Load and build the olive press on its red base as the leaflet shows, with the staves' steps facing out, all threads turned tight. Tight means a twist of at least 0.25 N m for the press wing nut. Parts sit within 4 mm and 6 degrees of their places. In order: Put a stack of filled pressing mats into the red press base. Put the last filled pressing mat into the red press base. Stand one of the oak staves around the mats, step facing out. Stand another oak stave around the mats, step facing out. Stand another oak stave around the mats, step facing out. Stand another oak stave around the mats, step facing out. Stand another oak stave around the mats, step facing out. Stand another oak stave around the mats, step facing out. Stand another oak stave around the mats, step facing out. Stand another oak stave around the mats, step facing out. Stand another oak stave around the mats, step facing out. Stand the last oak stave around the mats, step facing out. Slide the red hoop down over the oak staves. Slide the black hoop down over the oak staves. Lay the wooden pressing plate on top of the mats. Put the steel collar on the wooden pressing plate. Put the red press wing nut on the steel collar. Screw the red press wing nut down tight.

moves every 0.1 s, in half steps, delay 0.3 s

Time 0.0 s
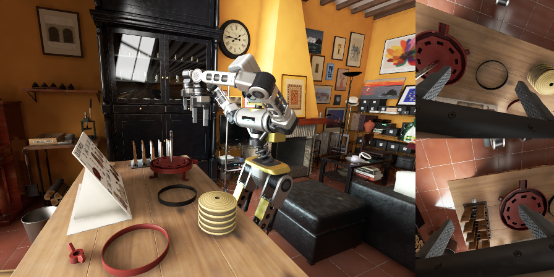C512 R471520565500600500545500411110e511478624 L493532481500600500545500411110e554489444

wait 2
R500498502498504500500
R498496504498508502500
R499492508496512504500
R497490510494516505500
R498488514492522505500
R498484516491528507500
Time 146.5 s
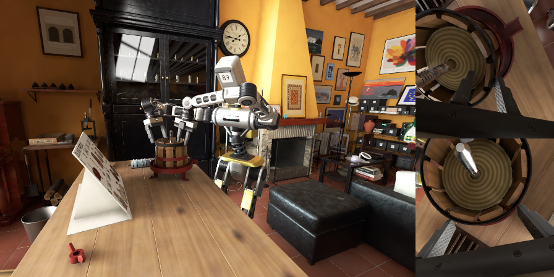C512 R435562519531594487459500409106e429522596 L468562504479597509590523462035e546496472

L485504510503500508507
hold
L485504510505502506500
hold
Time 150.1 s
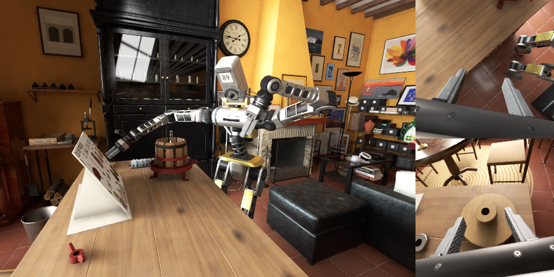C512 R346593542435558451440500580066e432535613 L541539448465592517553505585062e629505463

L520494482502488502500
hold
L500500500500500500500
hold
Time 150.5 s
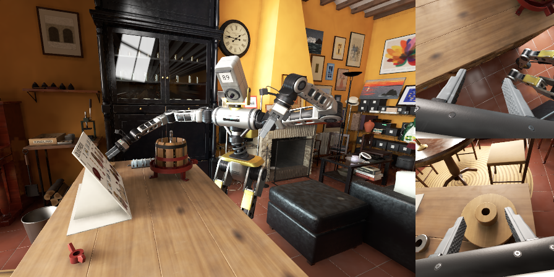C512 R346593541434557451440500580066e432535613 L556536436455589511525500597062e637514465

hold
R496508496
R489520493
R480534486
R474544481
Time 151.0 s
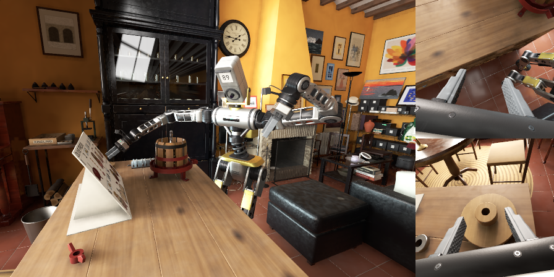C512 R346593541434557451440500580066e432535613 L557536435454588511523500597062e638514466

R474538481
R478524486e493518458
R485510494e497508474
R494504499500502500460e499504490
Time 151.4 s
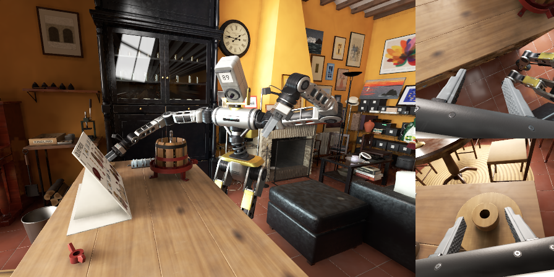C512 R342601538435558451440500580066e431538605 L557536435454588511523500597062e638514466

R500502500500500500460e500500498
R500500500500500500460e500498500
R500500500500500500490
R500500500500500500490
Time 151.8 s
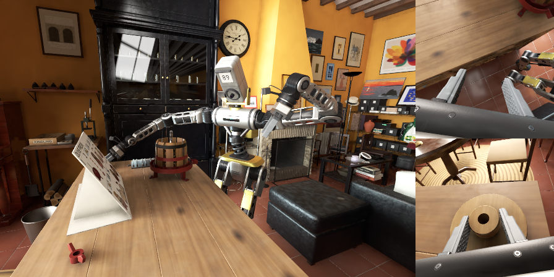C512 R339603536434557451441500580047e430540599 L557536435454588511523500597062e638514466

R500488500500500500490
R500470500
R512440497500496500500
R531416491500490500500
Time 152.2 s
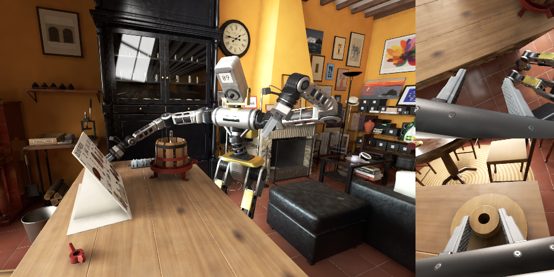C512 R339603536434557451440500580047e430540599 L557536435454588511523500597062e638514466

R553404486498484500500
R572406480498478500500
R582408477500474500500
R584408475500472500500
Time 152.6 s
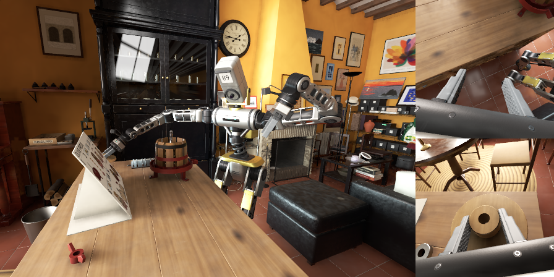C512 R344589535437558448437500577047e430534605 L557536435454588511523500597062e638514466

R584408475500472500500
R584408475498472500500
R586408474498472500500
R586408476500472500500
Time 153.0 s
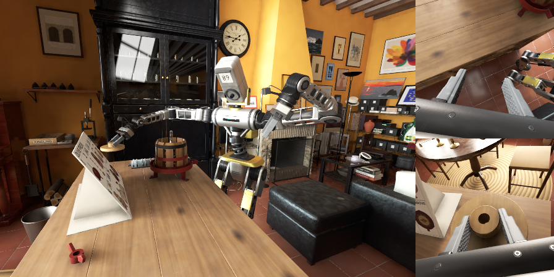C512 R361569531447558437423500564047e435529619 L557536435454588511523500597062e638514466

R590412476500472500500
R594420474500470500500
R602430473500470500500
R609440470498470500500
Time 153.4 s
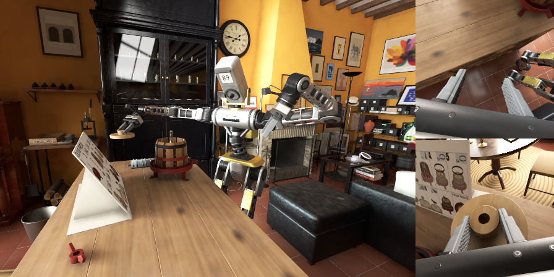C512 R379550526461558428412500548047e438528626 L557536435454588511523500597062e638514466

R615452469498470500500
R619464469500470500500
R621476468500472498500
R623488470500472498500e499490494
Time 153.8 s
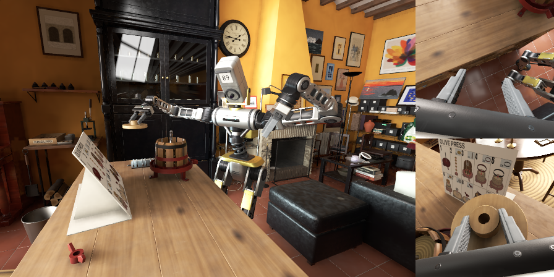C512 R402536520477557421404500528047e439527628 L557536435454588511523500597062e638514466

R623496470500472500500e495486490
R623498470500472500500e492484485
R610502474500476500500
R590504480500480500500
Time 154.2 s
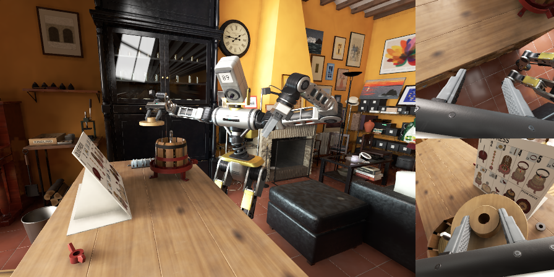C512 R428531514494557418400500507047e439526627 L557536435454588511523500597062e638514466

R561512485500486498500
R529522493
R508520499
R500508500498498500500
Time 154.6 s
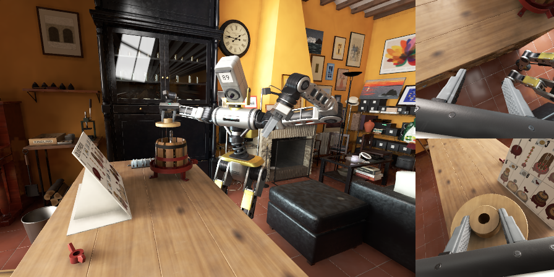C512 R451532509508558419400500490047e437522623 L557536435454588511523500597062e638514466

hold
R500498500500500500500
hold
hold
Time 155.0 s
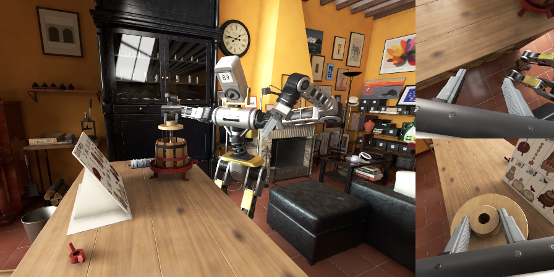C512 R453535509510557418401500488047e436523622 L557536435454588511523500597062e638514466

R500506500
R500516502
R502522502
R500522500
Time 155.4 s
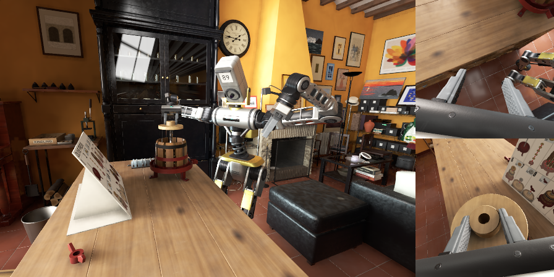C512 R453535509509557419401500489047e436523622 L557536435454588511523500597062e638514466

R500526500
R500534500
R500546502
R500558500
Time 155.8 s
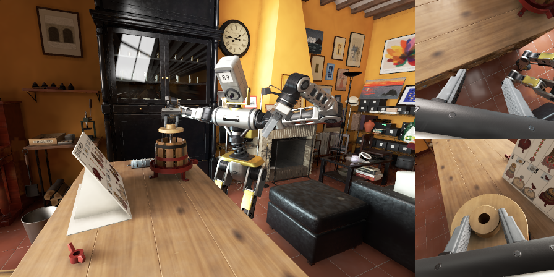C512 R453540509509557418401500489047e437524623 L557536435454588511523500597062e638514466

R500556500
R500548500
R500534502
R500522502
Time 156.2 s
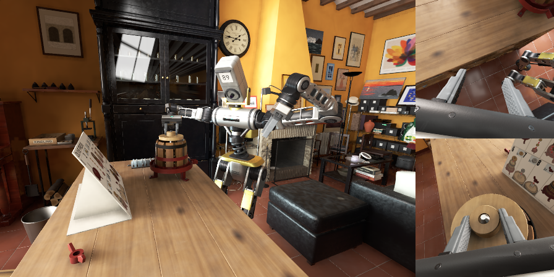C512 R453551509510557419401500489047e437526625 L557536435454588511523500597062e638514466

R500510500
hold
hold
R500502500500500500519
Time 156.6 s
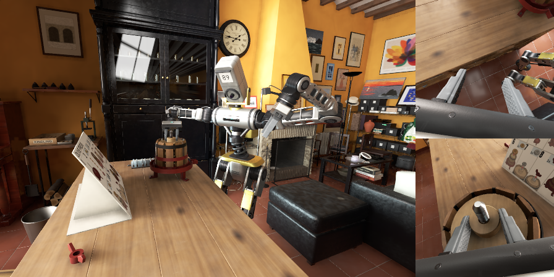C512 R453558509510557418401500489047e438528625 L557536435454588511523500597062e638514466

hold
hold
hold
R498496504
R498482514
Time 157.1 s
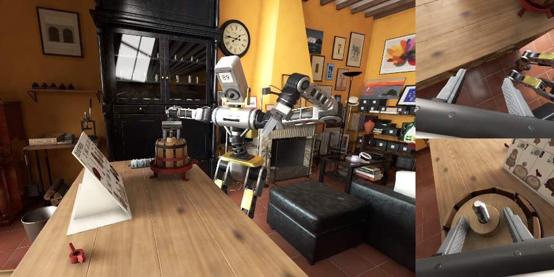C512 R453558509510557418401500489066e438528625 L557536435454588511523500597062e638514466

R491468527500502500492
R468460536502506500500
R439464531504512500500
R403480513506522501500
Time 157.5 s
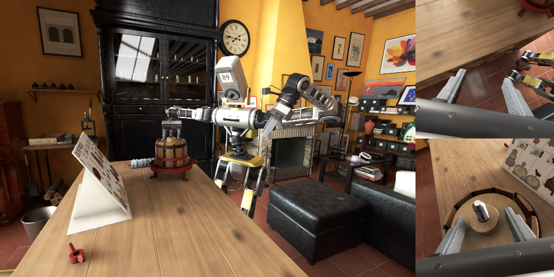C512 R453557510510557418401500489066e438528627 L557536435454588511523500597062e638514466

R379498497508528501500
R370514492510530499500
R373530494510532499500
R381552493510534499500
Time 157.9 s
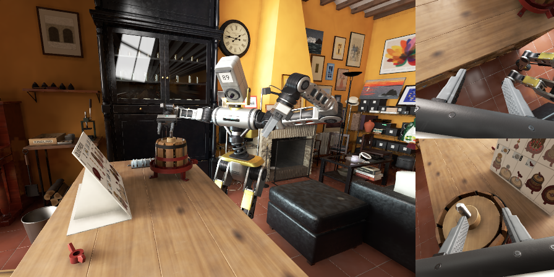C512 R439550516501559419400500498058e441529631 L557536435454588511523500597062e638514466

R389572494510534499500e482490466 Le500502500
R401588495508534497500
R409594496508532497500
R415604497508530497500
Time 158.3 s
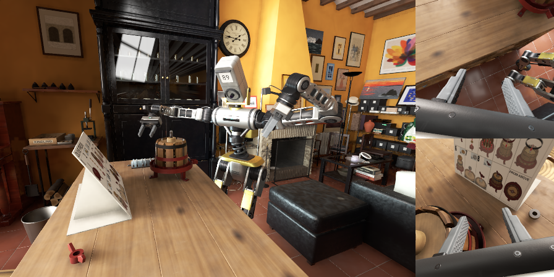C512 R412556514484565426402500522058e437528625 L557536435454588511523500597062e638514466

R417602497508530497500
R421600499508530497500
R431590498506526497500
R449566498504520498500
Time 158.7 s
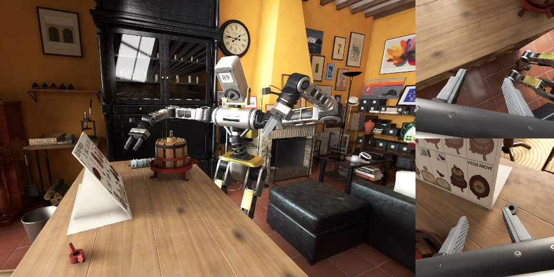C512 R392576513469570436410501544058e433527615 L557536435454588511523500597062e638514466

R470540499504512498500e492504467
R488518499502506500500
hold
hold
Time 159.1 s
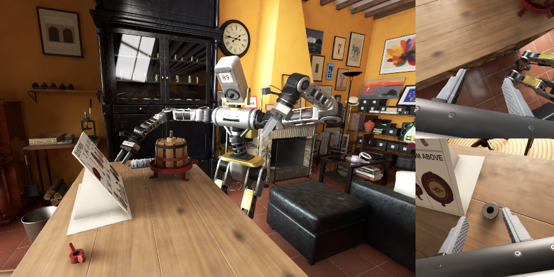C512 R377594513460574446420501560058e430531604 L557536435454588511523500597062e638514466

hold
R496514496
R491526489
R486538481
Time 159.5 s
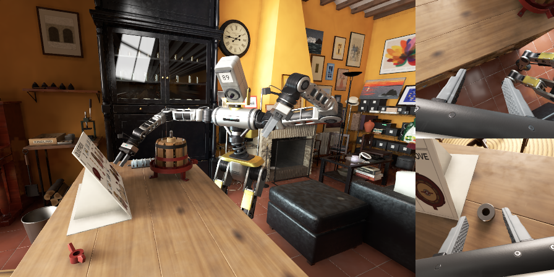C512 R375596512458574448422500562058e429531601 L557536435454588511523500597062e638514466

R483544478
R486538481
R489524487
R493510493
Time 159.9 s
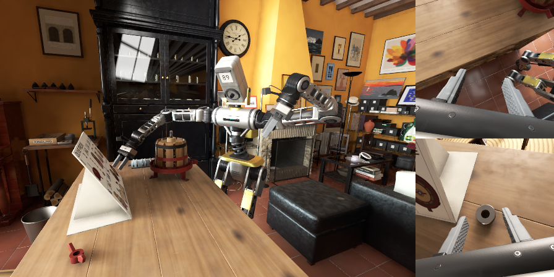C512 R373602510459574448422500562058e429533597 L557536435454588511523500597062e638514466

R500502496500500500460
R500500500500500500460
R500500502500500500460
hold
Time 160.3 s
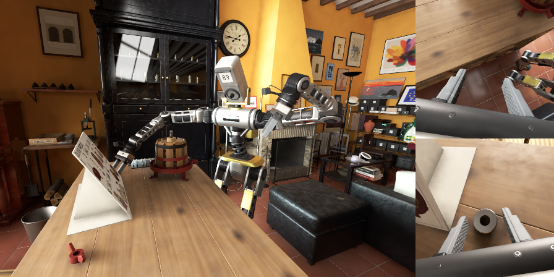C512 R371607507459574448422500562058e429536591 L557536435454588511523500597062e638514466

R500496500
R500482500
R502462500
R514432500500496500500
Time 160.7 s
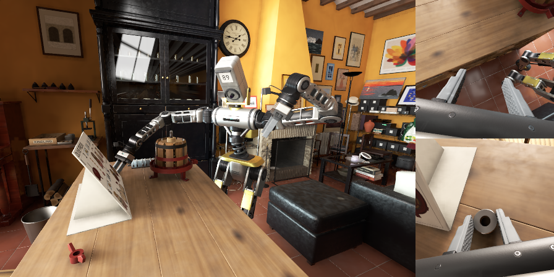C512 R371607507459574448422500562039e429536591 L557536435454588511523500597062e638514466

R530406499500492500500
R548396501500488500500e507456547
R563398501500486500500
R568400500500484500500
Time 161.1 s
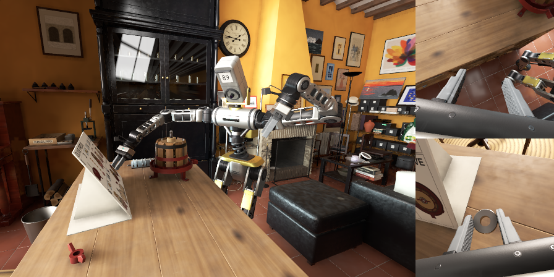C512 R373597507459574447421500561039e429533595 L556536435454588511523500597062e638514466

R568398499500482500500
R568398499500482500500
R568398500500484500500
R570398500500484498500
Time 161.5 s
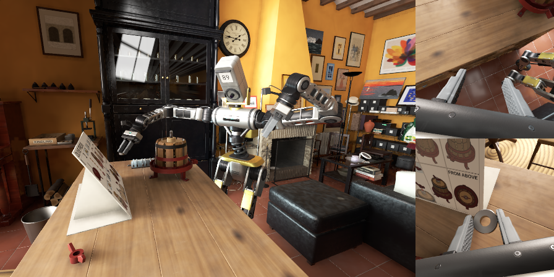C512 R386574507465574443415500552039e430525605 L557536435454588511523500597062e638514466

R574402500500482498500
R584412499500482500500e507476509
R597424499500482500500e507476507
R609444500500482498500e504484504
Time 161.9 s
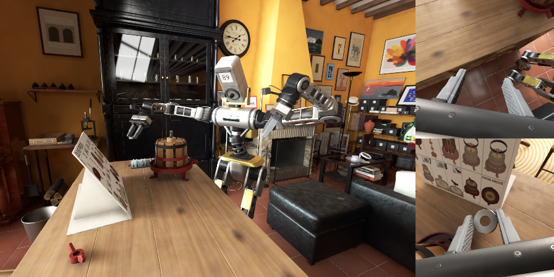C512 R401552508472574439409500541039e432521611 L557536435454588511523500597062e638514466

R617464501500482498500e504486504
R621482503500482500500
R623494503500482500500
R607502502502484498500
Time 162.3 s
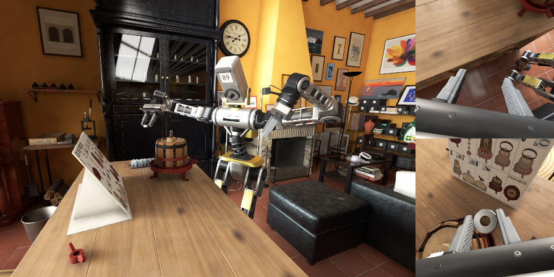C512 R423538508481574436404500529039e433517613 L557536435454588511523500597062e638514465

R587506501502488498500
R552516500
R524524499500496500500
R506518499
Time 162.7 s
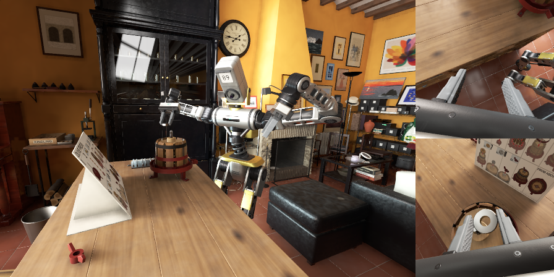C512 R447536509489574434401500517039e434515613 L557536435454588511523500597062e638514465

hold
hold
R500500500
R500502500
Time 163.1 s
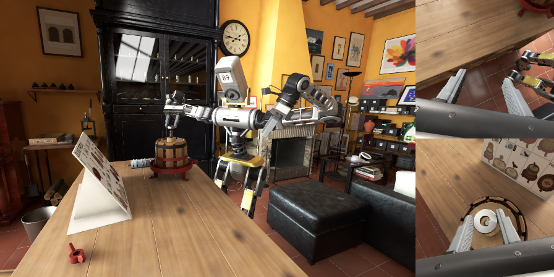C512 R452540509490575434401500515039e434515612 L557536435454588511523500597062e638514465

R500510500
R500520500
R500524500
R500526500
R500536500
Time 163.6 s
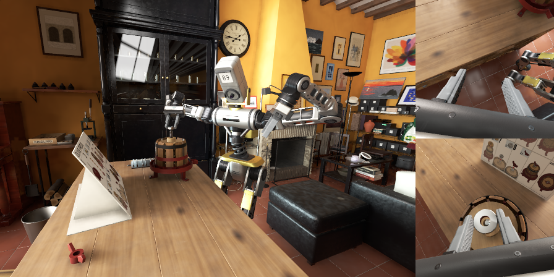C512 R452542509490575434401500514039e433515612 L557536435454588511523500597062e638514465

R500542500
R498536502
R500522500e500502504
R500510500e500498504
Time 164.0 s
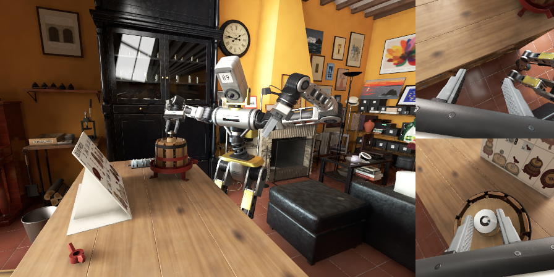C512 R452547509490575434401500515039e433517612 L557536435454588511523500597062e638514465

Re500498502
hold
hold
R500500500500500500519 L513500489500492500513
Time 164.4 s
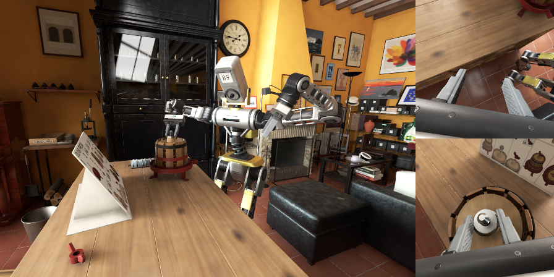C512 R452553509490574434401500514039e433519613 L557536435454588511523500597062e638514465

R500498502 L530500477500484500500
R503488508 L554500458500472500500
R502474516 L574498444500460498500
R495456531502496500500 L591498434500452498500
R485448546506488499504 L597500427500450498500
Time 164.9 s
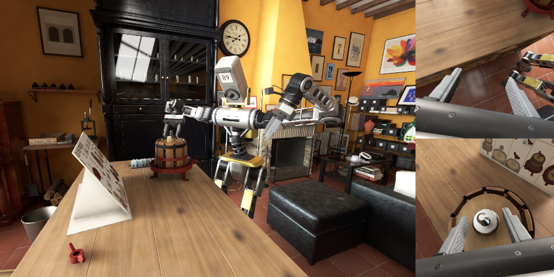C512 R452553509490574434401500514058e433519613 L560536433454588508517500598075e639516466

R466454552510474499500 L600500425500448496500
R448468554516460500500 L600500425500448496500
R438476555518454500500 L601498427500448498500
R435480553518452502500 L601500427502448498500
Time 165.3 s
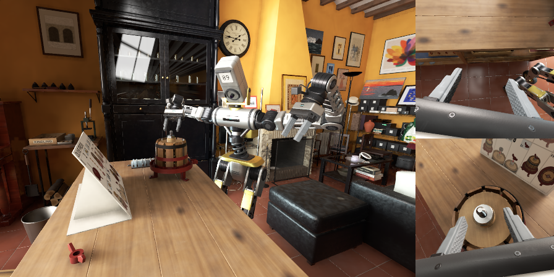C512 R451544516493576435401500511062e435520619 L578535419454589493484499599075e644523470

R437484551517454504500 L602500424502448496500
R441486545515458506500 L602500424500448496500
R455490533513468507500 L603498426500448498500
R472494521509480505500 L601498429500448498500
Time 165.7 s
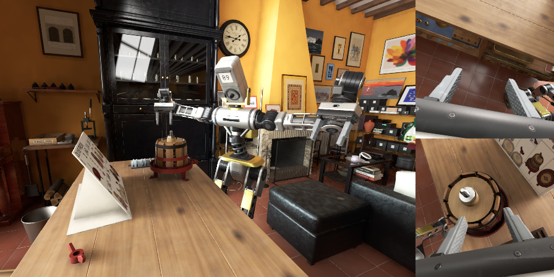C512 R438538528512583446402500479062e437522623 L601535403461589477447499585075e646526471

R487498509 L595498431500450496500e476460483
L588498438500454496500e470452479
L567496452500466498500
R500500500500500500500 L541498469500480498500
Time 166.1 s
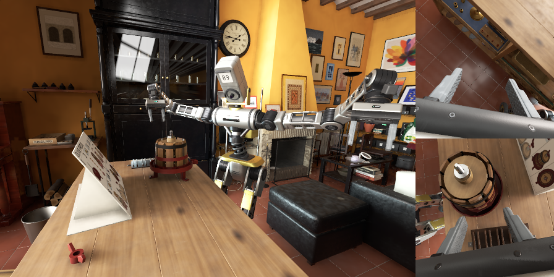C512 R428536535521588457410500456062e436520620 L623535388474590466419499558075e643522469

L518498484498490498500
hold
hold
hold
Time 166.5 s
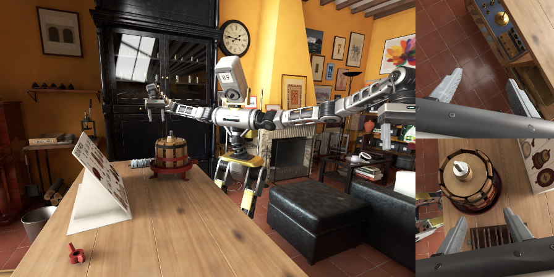C512 R428536536521588458411500455062e436520620 L638535378484591461407499536075e636513465

hold
B500500497
B500500493
B500500487
